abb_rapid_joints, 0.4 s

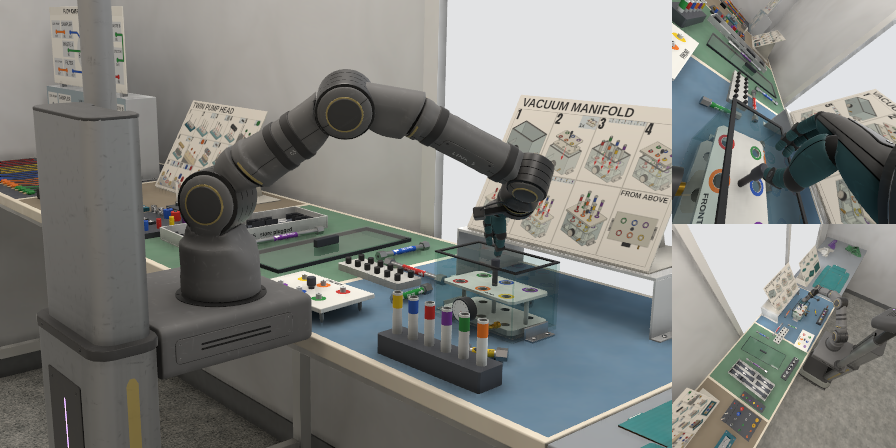R joints 56 46 21 75 40 73 -116, 503 -199 144, 19 22 -96, 50 82 29, 26, tips 13 20 104, 17 58 105, 3 59 105. Torso joints 583. Base. Camera -687 -1242 553, 61 76 -23, 78 -62 0
MoveAbsJ [56.3,46.5,21.4,74.7,40.1,73.0,-115.8], vmax, fine, tool0;
g_MoveTo 25.6;
Set_thumb [13.0,20.3,104.2];
Set_index [17.4,58.1,105.1];
Set_middle [3.5,58.9,105.0];
Set_torso [582.7];
Set_base [0.0,0.0,0.0];

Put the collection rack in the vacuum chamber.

MoveAbsJ [56.4,44.9,21.6,74.0,40.1,74.7,-114.1], vmax, fine, tool0;
g_MoveTo 26.0;
Set_thumb [13.2,20.2,104.2];
Set_index [17.3,57.5,105.0];
Set_middle [3.5,58.6,104.9];
Set_base [0.0,0.1,0.0];
